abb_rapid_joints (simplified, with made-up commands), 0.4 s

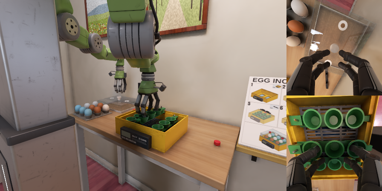R joints -30 -52 71 72 144 112 -6, 312 -66 101, 0 0 -100, -100 1 0, 71, tips 18 -42 147, 18 45 147, -18 33 146, -18 -34 146. L joints 18 3 62 23 146 107 -32, 537 346 124, 0 0 -100, 94 35 0, 22, tips 18 19 147, 18 -19 147, -18 -18 147, -18 19 147. Torso joints 845. Base. Camera -210 -439 320, 78 59 -21, 61 -79 0
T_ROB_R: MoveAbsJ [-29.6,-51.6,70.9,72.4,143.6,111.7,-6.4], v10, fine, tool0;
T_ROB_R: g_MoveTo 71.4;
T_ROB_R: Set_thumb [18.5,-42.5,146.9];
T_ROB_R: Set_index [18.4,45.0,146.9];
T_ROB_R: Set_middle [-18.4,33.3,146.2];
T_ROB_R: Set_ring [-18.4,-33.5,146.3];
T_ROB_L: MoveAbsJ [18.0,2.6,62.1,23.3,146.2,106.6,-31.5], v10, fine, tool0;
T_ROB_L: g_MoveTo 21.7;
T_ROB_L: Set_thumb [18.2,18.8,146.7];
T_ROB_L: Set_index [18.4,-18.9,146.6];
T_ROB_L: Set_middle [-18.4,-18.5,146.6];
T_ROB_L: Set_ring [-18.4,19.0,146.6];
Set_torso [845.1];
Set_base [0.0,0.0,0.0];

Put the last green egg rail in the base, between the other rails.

T_ROB_R: MoveAbsJ [-29.5,-49.4,67.9,70.8,145.3,108.3,-4.9], v50, fine, tool0;
T_ROB_R: g_MoveTo 55.7;
T_ROB_R: Set_thumb [18.5,-30.6,145.9];
T_ROB_R: Set_index [18.4,27.0,144.9];
T_ROB_R: Set_middle [-18.4,26.8,145.3];
T_ROB_R: Set_ring [-18.4,-27.1,145.3];
T_ROB_L: g_MoveTo 21.9;
T_ROB_L: Set_index [18.4,-19.2,146.7];
T_ROB_L: Set_middle [-18.4,-18.6,146.6];
T_ROB_L: Set_ring [-18.4,18.8,147.0];
Set_base [0.2,0.0,0.0];
